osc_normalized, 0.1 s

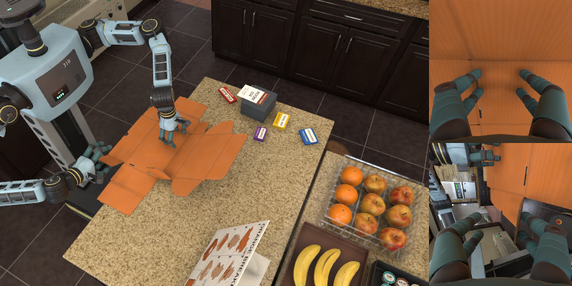R 379 -145 933, 1 94 -34, 4 -35 -94, 63, tips 19 -39 131, 19 40 131, -19 39 131, -19 -39 131. L 540 67 889, 8 0 -100, 0 -100 0, 60, tips 19 39 131, 19 -38 131, -19 -38 131, -19 36 131. Base. Camera 1046 -546 1883, -28 53 -80, 89 46 -1

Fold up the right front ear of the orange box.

[-0.015, 0.095, -0.006, -0.007, -0.052, -0.002, -0.10, 0.000, 0.000, 0.000, 0.000, 0.000, 0.000, 0.000, 0.000, 0.000, 0.000, 0.000, 0.000, 0.000, 0.000, 0.000, 0.000, 0.000, 0.000, -0.08, 0.000, 0.000, 0.000, 0.000, 0.000, 0.000, 0.000, 0.000, 0.000, 0.000, 0.000, 0.000, 0.000, 0.000, 0.000]
